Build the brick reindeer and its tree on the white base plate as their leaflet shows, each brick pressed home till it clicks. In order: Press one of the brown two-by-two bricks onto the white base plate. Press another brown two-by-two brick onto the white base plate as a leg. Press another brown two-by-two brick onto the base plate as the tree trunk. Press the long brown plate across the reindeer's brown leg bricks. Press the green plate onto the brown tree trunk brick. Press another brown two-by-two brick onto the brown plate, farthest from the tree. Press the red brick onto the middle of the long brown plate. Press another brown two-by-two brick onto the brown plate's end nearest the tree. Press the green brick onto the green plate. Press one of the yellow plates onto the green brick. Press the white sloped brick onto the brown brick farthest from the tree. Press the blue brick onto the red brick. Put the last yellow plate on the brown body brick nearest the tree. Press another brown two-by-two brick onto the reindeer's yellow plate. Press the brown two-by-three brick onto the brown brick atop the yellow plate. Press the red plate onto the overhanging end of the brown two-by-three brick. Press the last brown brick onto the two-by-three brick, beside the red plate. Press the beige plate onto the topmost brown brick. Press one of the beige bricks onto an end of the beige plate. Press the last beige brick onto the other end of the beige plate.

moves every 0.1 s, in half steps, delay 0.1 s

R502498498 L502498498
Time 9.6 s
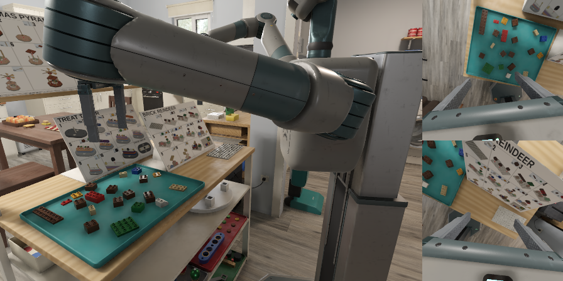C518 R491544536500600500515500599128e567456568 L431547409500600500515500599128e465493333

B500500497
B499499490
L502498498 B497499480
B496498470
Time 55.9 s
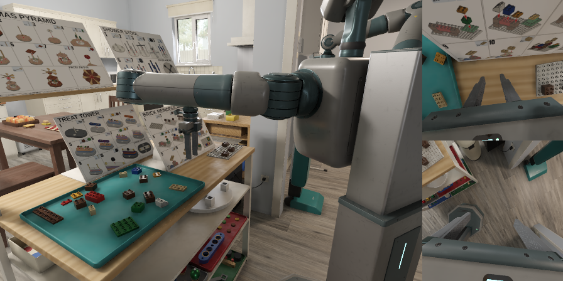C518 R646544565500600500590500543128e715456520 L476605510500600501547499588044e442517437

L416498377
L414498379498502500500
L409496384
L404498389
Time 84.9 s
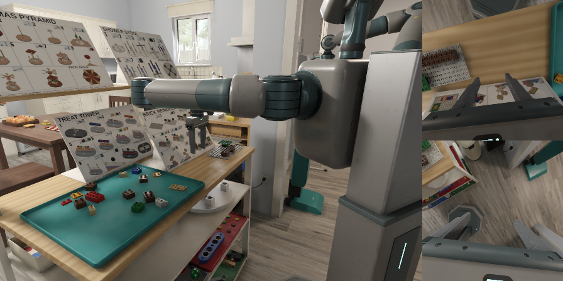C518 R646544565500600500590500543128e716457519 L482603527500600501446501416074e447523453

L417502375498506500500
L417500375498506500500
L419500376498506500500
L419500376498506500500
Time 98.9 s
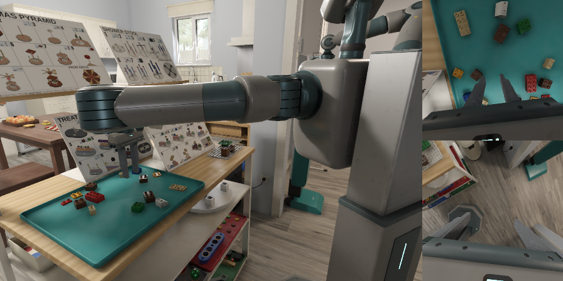C518 R646544565500600500590500543128e715456520 L420603459501600501455501411042e443524379

L392504403498498502500
L401504411
L414502424
L435508441
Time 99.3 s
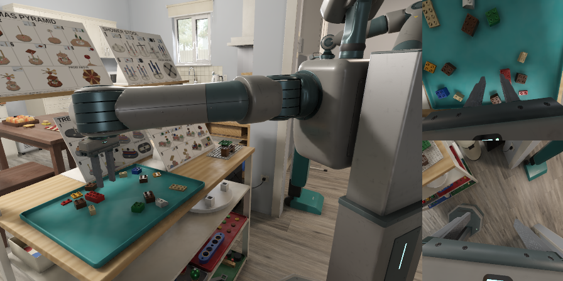C518 R646544565500600500590500543128e715456520 L403605444501600500456500410042e446524372

L459518462
L478520479
L492514490
hold
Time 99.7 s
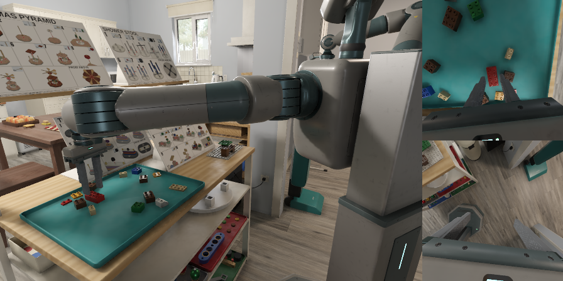C518 R646544565500600500590500543128e715456520 L396608438501600500456500410042e446524371

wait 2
L502498500
hold
L503498503
hold
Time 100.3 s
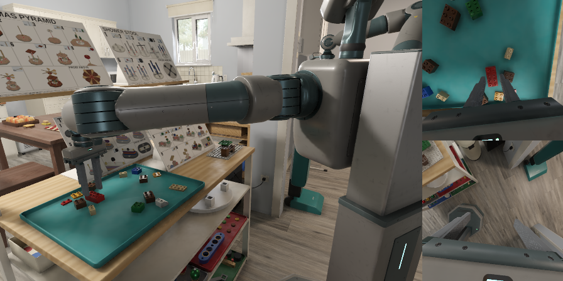C518 R646544565500600500590500543128e715456520 L396608438500600500456500410042e446525371

hold
L504496501
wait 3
L502508500502500500497
L502520500
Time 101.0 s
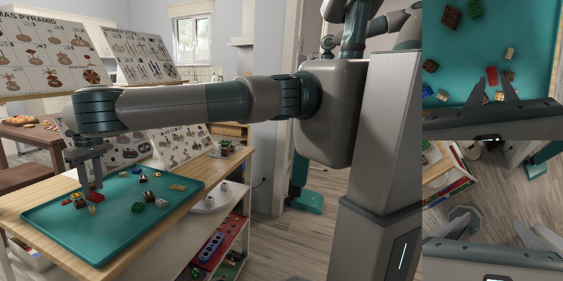C518 R646544565500600500590500543128e715456520 L396608438500600500456500410042e446525371

L502530498
L502532498
L502526498
L502520498
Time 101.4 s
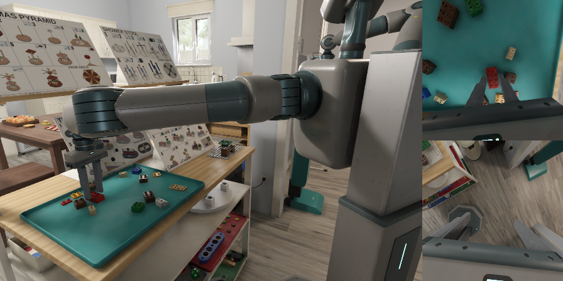C518 R646544565500600500590500543128e715456520 L396613438500600500456500410039e446525372

hold
L502504498
hold
hold
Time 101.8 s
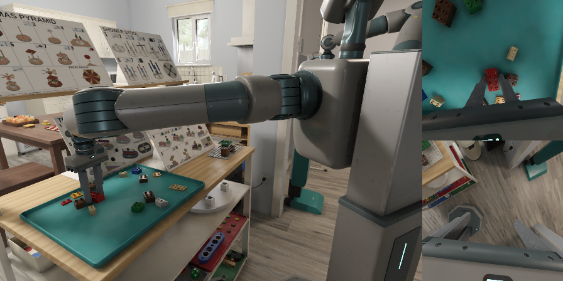C518 R646544565500600500590500543128e715456520 L396615438500600500456500410039e446525372

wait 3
L502496498
hold
hold
L502496498500500500461
hold
hold
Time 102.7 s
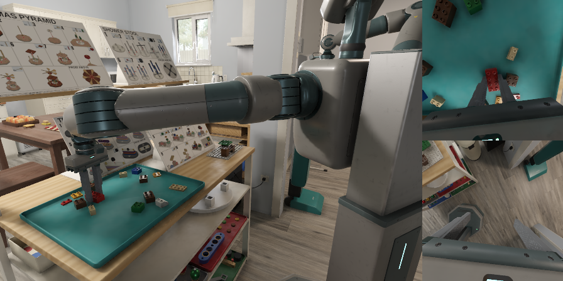C518 R646544565500600500590500543128e715456520 L396615438500600501456501410031e446525372

hold
L502486500
L502462500
L519448514500496500500
L547448539500486500500
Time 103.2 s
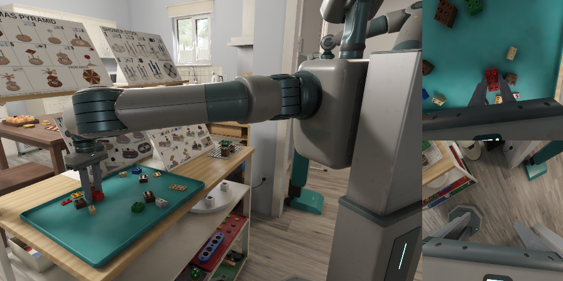C518 R646544565500600500590500543128e715456520 L396612438500600500456500410031e446525372

L578458566500476500500
L598470585500468500500
L608478595500464500500
L610482598500462500500
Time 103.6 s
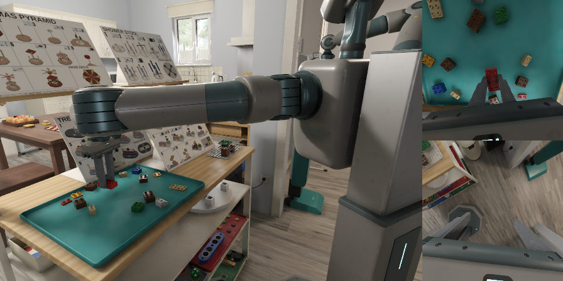C518 R646544565500600500590500543128e715456520 L407606449499600500468500405031e446525373

L611482598500462498500
L611482598500462498500
L614484597500462498500e479502575
L613484599500460498500e480500582
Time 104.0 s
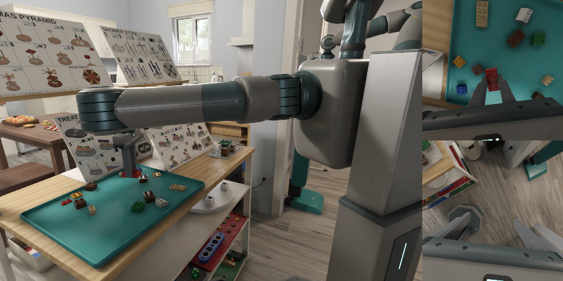C518 R646544565500600500590500543128e715456520 L425603465499600500489500401031e443525380

L613484599500460498500e482498592
L611482598500460500500
L611482598500462500500
L611482598500462500500
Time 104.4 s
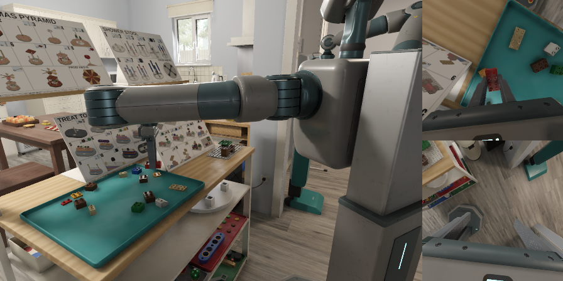C518 R646544565500600500590500543128e715456520 L442601481500600500511500401031e440525394

L612484596500462498500
L612484596500460498500e500500621
L611484598502460498500e507500626
L611482598502460500500e514496634
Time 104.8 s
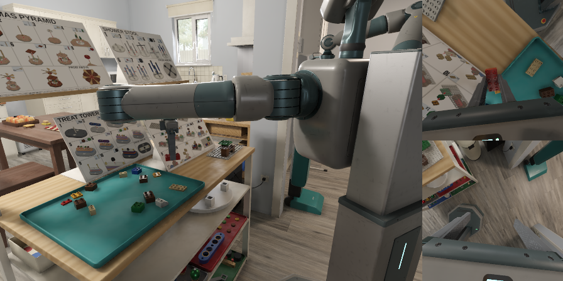C518 R646544565500600500590500543128e715456520 L460599497500600500532500405031e439526412

L613482599500462500500e519496635
L612484596500462500500
L611482598500462498500
L611484598502460498500
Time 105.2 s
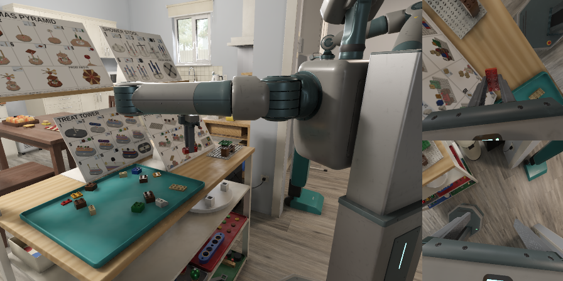C518 R646544565500600500590500543128e715457519 L477597513499600499551500414031e441525433

L611484598502460498500
L612484596502460500500
L612484596500462500500e563490631
L612484596500462500500
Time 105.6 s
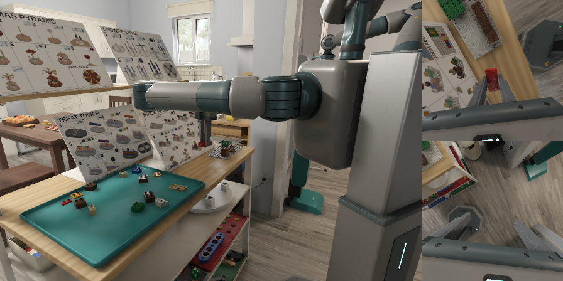C518 R646544565500600500590500543128e715457519 L497594531500600500571500430031e451525460

L611484598502462500500
L610482598502462500500
L605494593502466500500
L595516582502472498500
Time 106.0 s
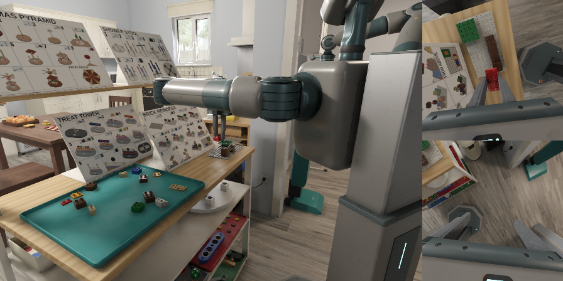C518 R646544566500600500590500543128e715457519 L513592545500600499583500444031e460524475

L573544561502480498500
L545564537
L519570516
L505562503e512532509
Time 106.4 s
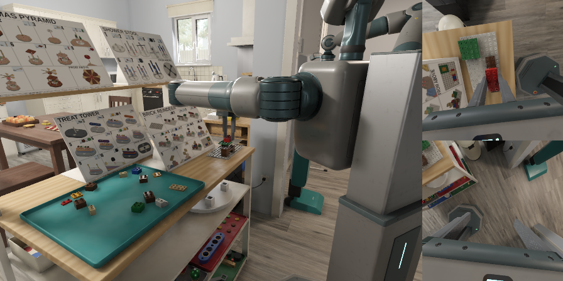C518 R647545566500600500590500543128e715457519 L524599555500600499588500453031e472527487

L498544500
hold
hold
hold
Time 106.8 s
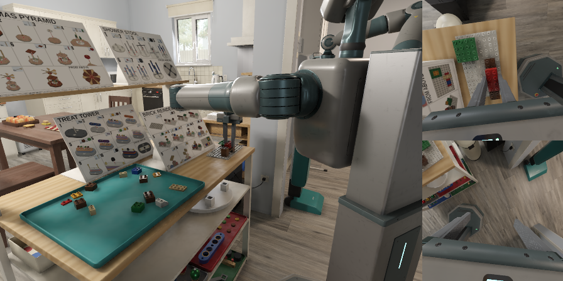C518 R646544566500600500590500543128e715456520 L524606555500600500589500454031e473531488

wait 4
L497500495
hold
hold
hold
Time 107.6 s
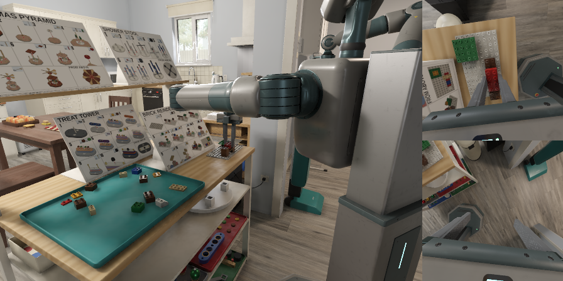C518 R646545566500600500590500543128e715456520 L524606555500600500589500454031e472532488

hold
L497500493
L495502493
L496504491
L497504493
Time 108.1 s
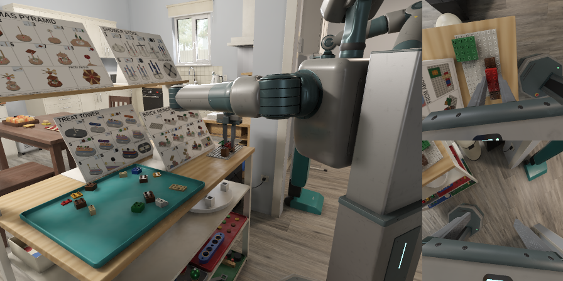C518 R646545566500600500590500543128e715456520 L524606555500600500589500454031e472532487

hold
L499502496
L498504498
L498506498
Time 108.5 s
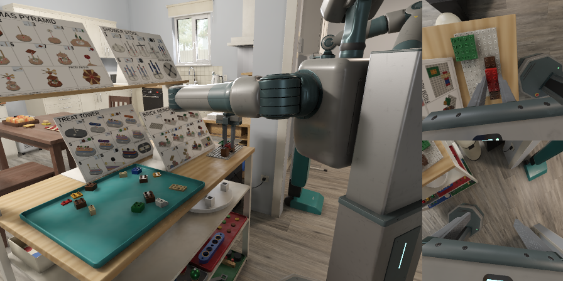C518 R646544566500600500590500543128e715456520 L524607554500600500589500454031e472532487

L498512498
L498516498
L498522498
L498528498
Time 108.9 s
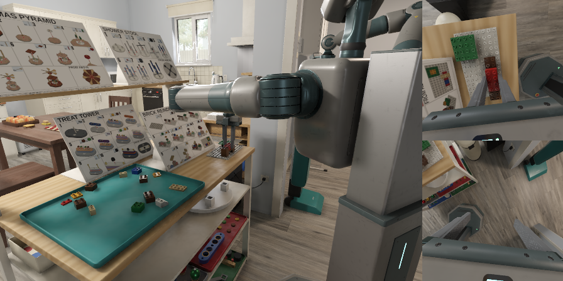C518 R646544565500600500590500543128e715456520 L523608554500600500589500454031e472533487

hold
L498520498
L498512498
L498504498
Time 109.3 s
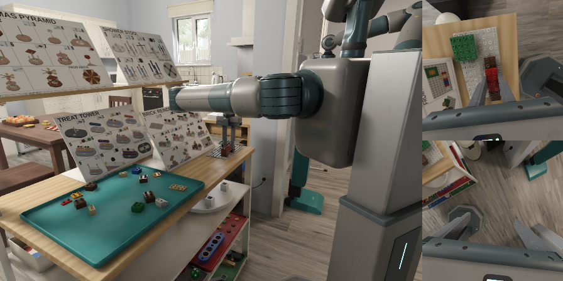C518 R647544565500600500590500543128e715456520 L523609554500600501589500454031e472534487

L498500498
L498498498
hold
L499496496
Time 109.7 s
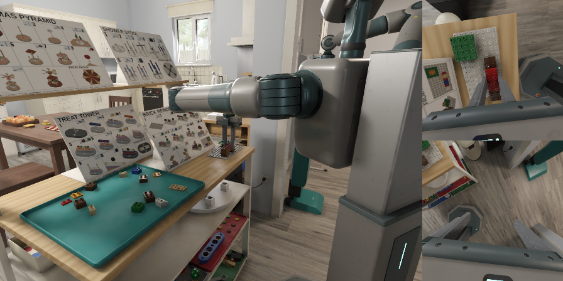C518 R646545566500600500590500543128e715456520 L523609554500600500589500454031e472534487

hold
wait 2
L500498498500500500513
hold
hold
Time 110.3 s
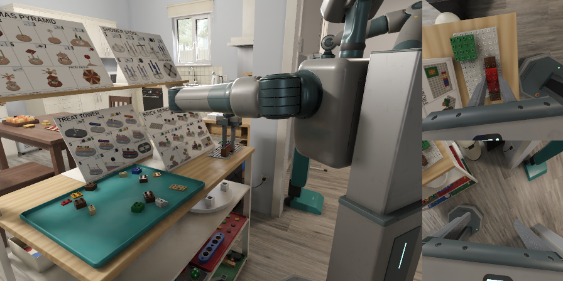C518 R646544566500600500590500543128e715456520 L523608554500600500589500454045e471533487

hold
L498494498
L498474498
L495452493
L477438476
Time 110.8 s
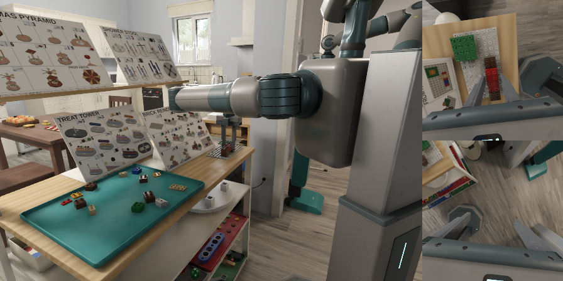C518 R646544566500600500590500543128e715456520 L523608554500600500589500453044e472533487

L453438453500502500500
L426458428500504500500e437472433
L405478410500506500500
L393496399498508500500
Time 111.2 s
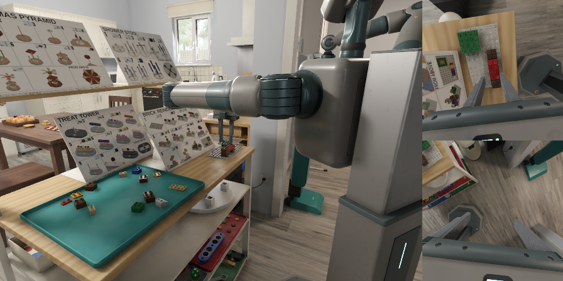C518 R647545566500600499590500543128e715456520 L518599549500600501588500453044e466528481

L390502394498508500500
L388504393498508500500
L390506394500508500500
L388506393500508500500e441496370
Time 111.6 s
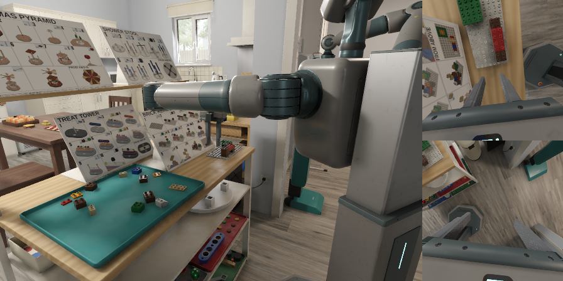C518 R646544565500600500590500543128e716456520 L501598533500600501586500449044e452527462

L390506394498508500500
L388504393498508502500
L390504394498508500500
L390504394500508502500
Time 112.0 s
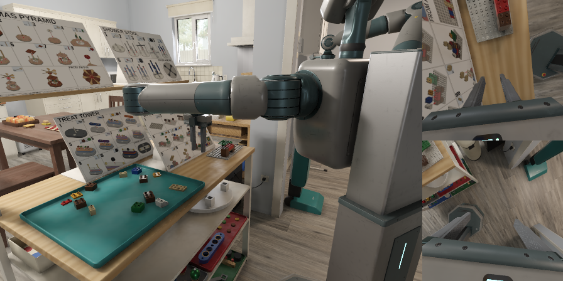C518 R646544565500600500590500543128e715457519 L483599516500600501584500445044e443527441

L390506394500508500500
L390504394500508500500
L390504394500508500500
L390504394498508502500e498490379
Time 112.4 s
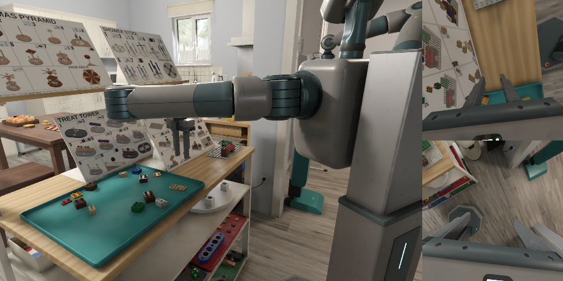C518 R646544565500600500590500543128e715457520 L465601499500600501581500441044e439527418

L390506394498508502500e505492386
L390506394e508488389
L390504396500506500500
L390504394500508502500
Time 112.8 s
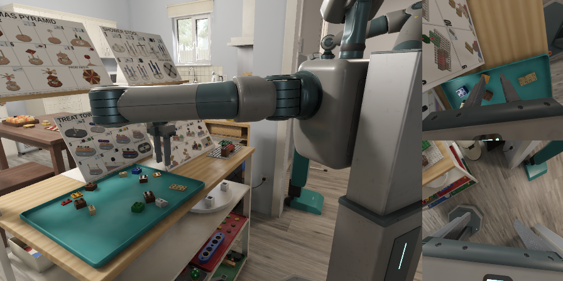C518 R646544565500600500590500543128e715457520 L447602483500600500578500438044e439526398

L390504394500508502500
L390504394500508502500
L390504396500508502500
L390504396500508502500
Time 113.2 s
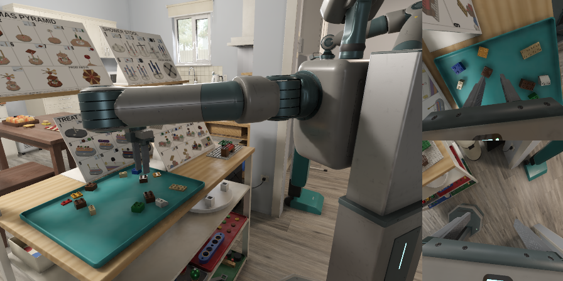C518 R646544565500600500590500543128e715457520 L430603466500600500576500435044e442525382

L392504394500508502500
L392504394500508502500
L392502394500508502500
L394504397500506502500
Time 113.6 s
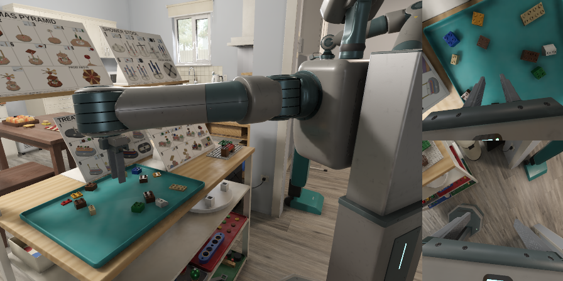C518 R646544565500600500590500543128e715457520 L412604449500600500573500431044e446524372

L400504404500506502500
L412502415500506502500
L426504428
L448512450500504502500
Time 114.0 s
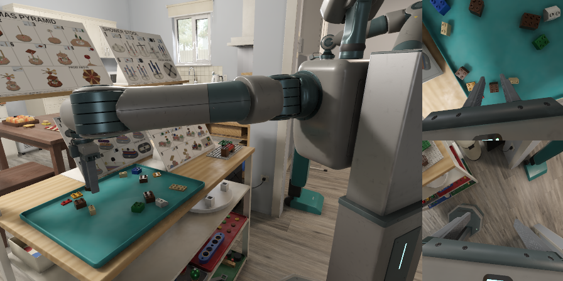C518 R646544565500600500590500543128e715457520 L395605434501600500570500429044e447524368

L470520469
L489518485
L497510493
hold
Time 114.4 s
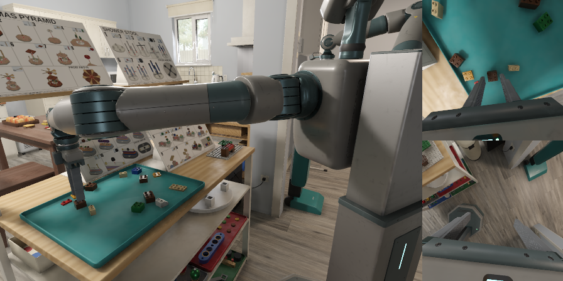C518 R646544565500600500590500543128e715457520 L388607427500600500569500427044e447524368

hold
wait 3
L504496501
L505496503
hold
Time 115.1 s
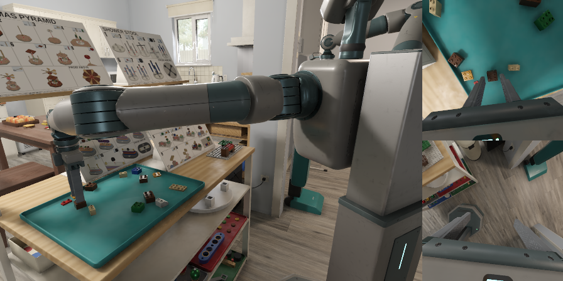C518 R646544565500600500590500543128e715457520 L388608427500600500569500427044e447524368

L504496501
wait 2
L502508498
L502518498
L502528498
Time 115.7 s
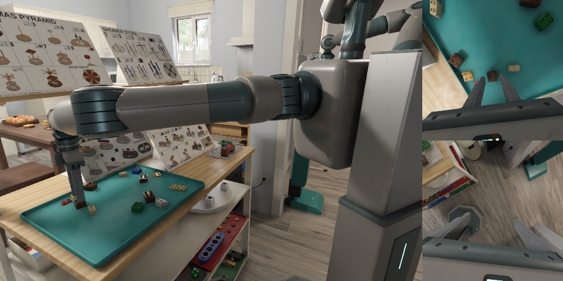C518 R646544565500600500590500543128e715457520 L388608427500600500569500427044e447524368

L502530500
L502526500
L502520500
L502510498
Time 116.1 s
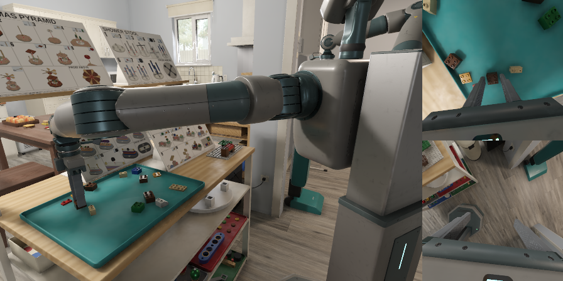C518 R646544565500600500590500543128e715457520 L388613427500600500569500427044e447525369

L502504498
hold
hold
hold
